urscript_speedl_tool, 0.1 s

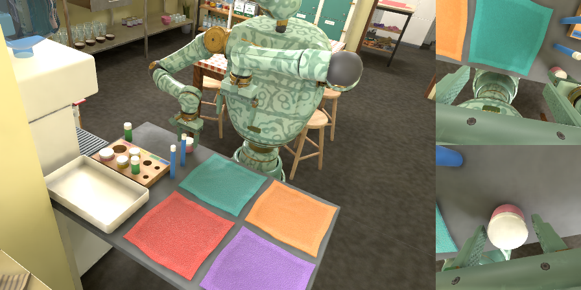R -44 778 1088, 0 100 0, -86 0 51, 68. L 115 539 929, 0 100 0, -87 0 49, 110. Base. Camera 816, 6 58 81, 99 -11 0

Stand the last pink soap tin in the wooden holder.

speedl(in_tool([-0.004, 0.005, 0.007, 0.00, 0.00, 0.00]), a=5) # right
rq_move(107) # right
speedl(in_tool([0.000, 0.000, 0.000, 0.00, 0.00, 0.00]), a=5) # left
rq_move(0) # left
set_base([0.000, 0.000, 0.00])
